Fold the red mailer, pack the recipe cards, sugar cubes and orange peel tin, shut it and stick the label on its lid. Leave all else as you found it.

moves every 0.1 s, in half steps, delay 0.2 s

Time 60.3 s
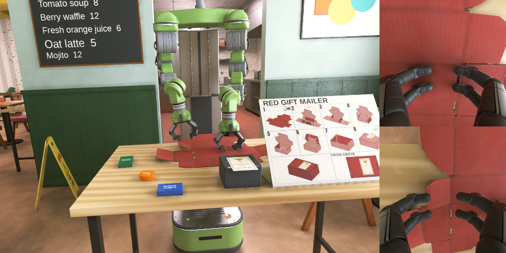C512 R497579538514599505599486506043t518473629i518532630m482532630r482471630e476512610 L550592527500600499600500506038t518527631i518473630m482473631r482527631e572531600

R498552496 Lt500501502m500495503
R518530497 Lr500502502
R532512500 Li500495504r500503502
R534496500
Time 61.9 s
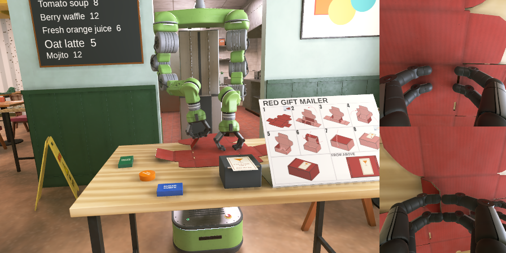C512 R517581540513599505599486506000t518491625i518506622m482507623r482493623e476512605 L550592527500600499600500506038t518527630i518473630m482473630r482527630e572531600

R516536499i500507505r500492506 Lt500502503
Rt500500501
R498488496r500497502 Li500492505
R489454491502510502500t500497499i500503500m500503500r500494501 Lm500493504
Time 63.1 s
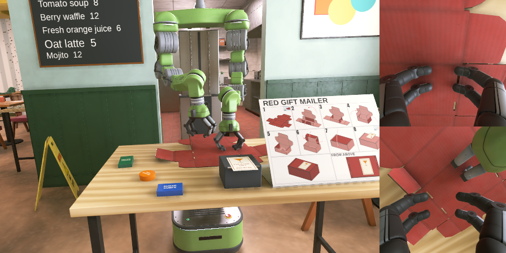C512 R518571516507599508579500439047t519468632i518531631m482531631r482467631e484506585 L550592527500600499600500506038t518527631i518473630m482473630r482527630e572531600

R545524397501568512500
R552528407501566512500
R557528422499558510500 Lr500506503
R554528433497552510500 Lt500503503i500490506
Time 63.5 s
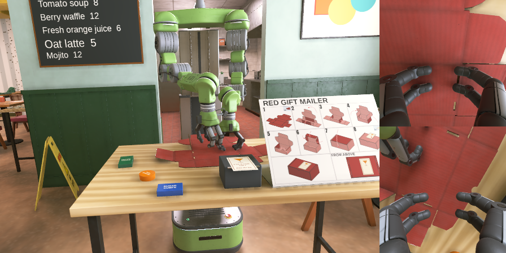C512 R526575493502599511538510408047t519468631i518532631m482531631r482468631e495500559 L550592527500600499600500506038t518527631i518473630m482473630r482527630e572531601

R537520458496534506500
R515508483496514502500
R502504496
hold
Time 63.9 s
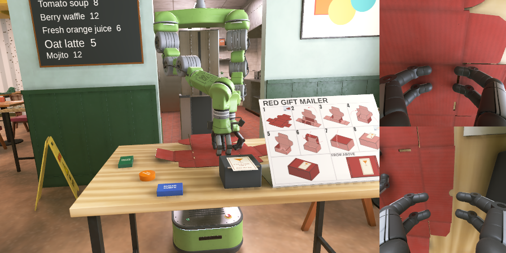C512 R535580482499599511507511401048t519468631i518532631m482531631r482468631e505493541 L550592527500600499600500506038t519527631i518473630m482472631r482527630e572531601

R500506498
R500522498 L502530506
R500540500e500532500 Le502504504
R500544500e498542502 Lt500504503i500489506e502502504
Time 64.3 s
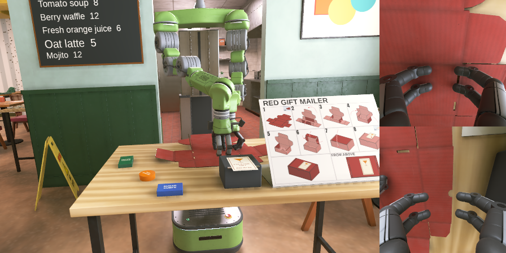C512 R535580482499599510506510401048t519468631i518532631m482531631r482468631e505493542 L550592527500600499600500506038t519527631i518473630m482473631r482527630e572531601

R498540500
R498532498 Lr500507504
R500526500
R501516508
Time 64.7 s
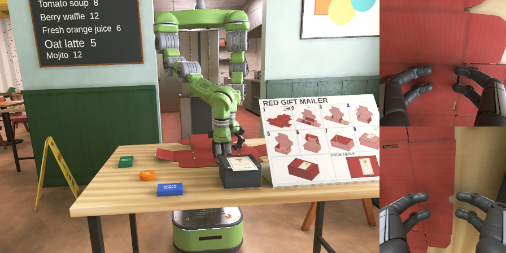C512 R535589482499599511506511401048t519468631i518532631m482531631r482468631e505500541 L550592527500600499600500506038t519527631i518473630m482473631r482527630e572531601

R499508520e490536531 Le502504504
R496504524e488538535
R496504524e490522527 Le500512502
R499504520e495510518 Li500488506
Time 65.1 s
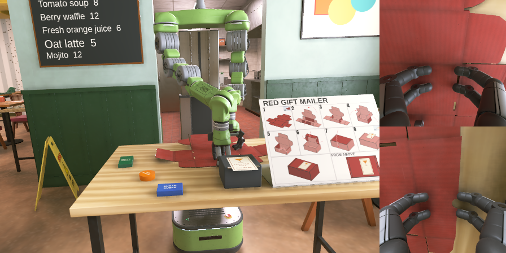C512 R535591485499600509506509401050t519468631i518534631m482534631r482468631e505503544 L550592527500600499600500506038t519527631i518473630m482473631r482527630e572530601

R499500516i500492499m500492499e497506512 Lt499504503
R499496512i500489498m500489498e498502506
R499496510i500487497m500487497
R499494510i500485496m500485496 Lr500508504
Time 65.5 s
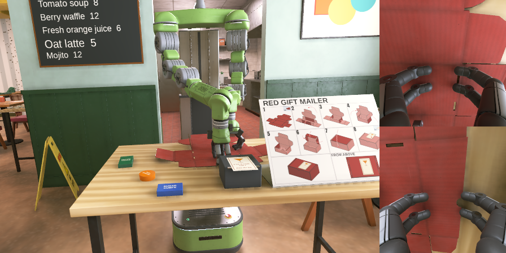C512 R535590486499600509506509401056t518468631i518540633m482540633r482468631e503506547 L550592527500600499600500506038t518527631i518473630m482472631r482527630e572531601

R499494510i500484495m500484495
R499496512t500500501i500483495m500483495 Lt500505503
R499494514i500482495m500482495 Li500487506
R499494516i500482495m500482495
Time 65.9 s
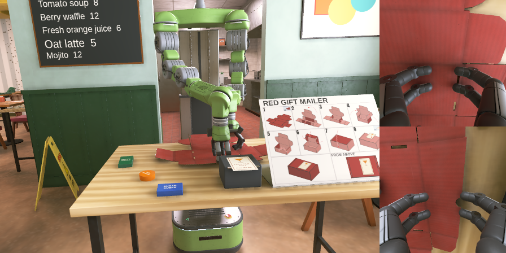C512 R535587486500600509506509401054t518468631i518539632m482539632r482468631e503506548 L550592527500600499600500506038t518527631i518473630m482472631r482527630e572531601

R501494518i500482494m500482494
R501492520504498500500i500482494m500482494 Lt500504503
R500492524t500500499i500482494m500482494
R500492526i500482495m500482495 Lt501504503
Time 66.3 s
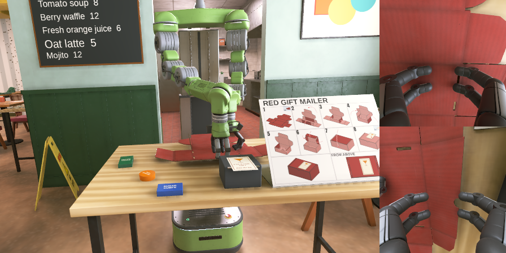C512 R534584487500600509506509401052t519468632i518536631m482536631r482468631e503505549 L550592527500600499600500506039t518528631i518473630m482472631r482527630e572531601

R500496530
R500498530 Li500486506
R500502530m500488498
R500510526i500491499m500491499
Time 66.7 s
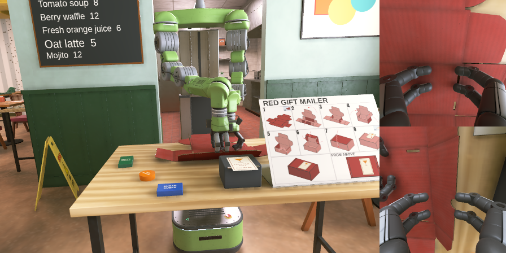C512 R534579489500600508506508400044t518468631i518528628m482528628r482468631e502505552 L550592527500600499600500506039t519528631i518473630m482472631r482528631e572531601

Ri500495501m500495501
Ri500498503m500498503 Lt500503503
Ri500500504m500501505
Ri500502505m500502505 Lm500493503
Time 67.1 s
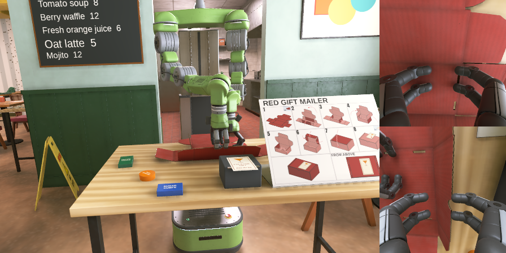C512 R534577491500600508506508401038t519468631i518522625m482522625r482468631e501505554 L550592527500600499600500506039t519528631i518473630m482472631r482528631e572531601

Ri500503505m500503505
Ri500502504m500502504
Ri500500503m500500503
Rm500498502 Lt499503502
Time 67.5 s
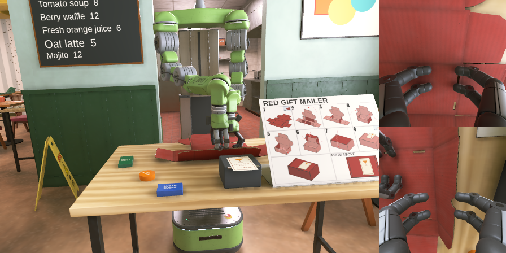C512 R534577491500600508506508401047t519468631i518531630m482530630r482468631e501504554 L550592527500600499600500506039t519528631i518472630m482472631r482528631e572531601

R501518514i500494500m500495500
Ri500492499m500493499
Ri500490498m500491498 Lm500494503r500507503
R501514492i500489497m500490498
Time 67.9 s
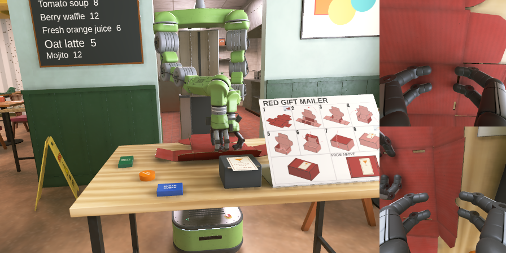C512 R534577491500600508506508401053t519468631i518537633m482537633r482468631e501505554 L550592527500600499600500506040t518528631i518472630m482472631r482528631e572531601

R502512462506500500500i500488497m500489497
R501528450i500490497
R501552456i500498499m500499499 Lt500502502
R499562480i500504500m500504500
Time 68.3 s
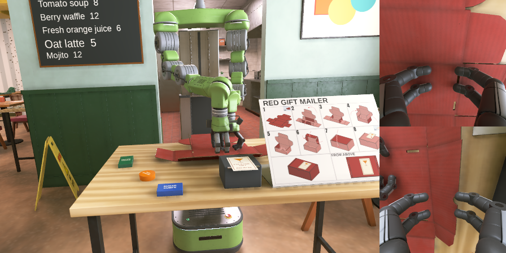C512 R534579486500599510506510401043t518468631i518527631m482528631r482468631e502503549 L550592527500600499600500506040t518528630i518472630m482472631r482528630e572531601

R500546504i500506501 Lr500507504
R499526522 Lt501502502m500495503
R498508532
R492488532m500501500
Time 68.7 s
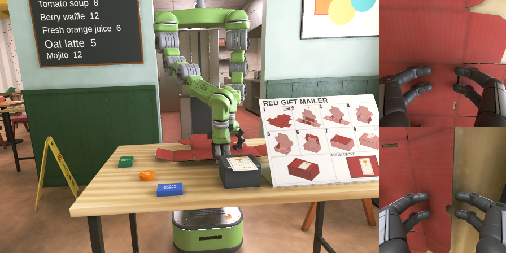C512 R534590484499599511506511401046t519468631i518530630m482530630r482468631e505502542 L550592527499600499600501506040t518528630i518472630m482472631r482528630e572531601

R482464525i500499500m500500501r500501500e479520543
R472452524m500499500e475512540 Le502506504
R466450528t500504500i500493498m500493498r500507498 Lm500496503
R472458536t500508498i500486495m500486495r500513496
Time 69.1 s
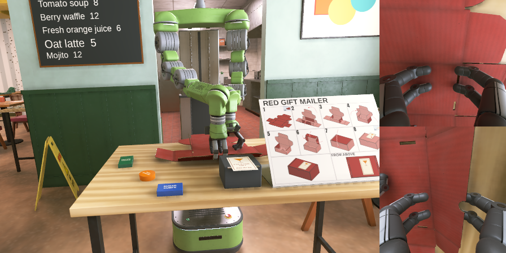C512 R532585490500600510506510401048t519468631i518532631m482532631r482469631e501507551 L550592527499600499600501506040t519528630i518472630m482472631r482528630e572531601

R483466547t500513496i500479491m500479491r500519492
R493478554t500509497i500484493m500484493r500513495 Lt500502501i500488506
R496492556t500507498i500487494m500487494r500510496
R497506554t500499501i500499501m500499501r500498502 Lt499502501
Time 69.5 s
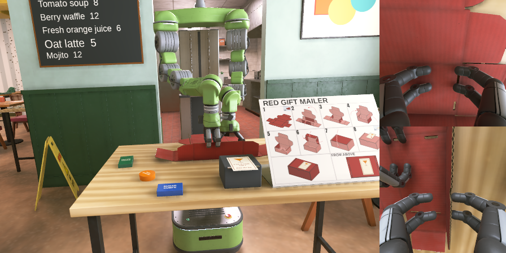C512 R527576499500600510506510401024t518478628i518518626m482518626r482483625e496509562 L550592527499600499600501506040t519528630i518472630m482472631r482528630e572531601

R497514548t500496503i500510507m500510507r500490507 Lr500506504
R498516532i500514509m500514509 L502530506m500497503
R499512512i500514507m500514508 Lt500501501
R501504480i500512506m500512506
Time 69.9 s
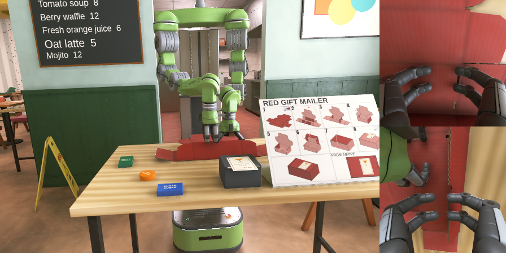C512 R526576511500600510506510401022t518478629i518516627m482516627r482482628e492511572 L550592527499600499600501506040t518528630i518472630m482472631r482528630e572531601

R504494442m500503501
R503496422i500502501m500499499 Lt500500501
R503508416i500499500m500496498 Li500488507
R491492427i500495498m500496498
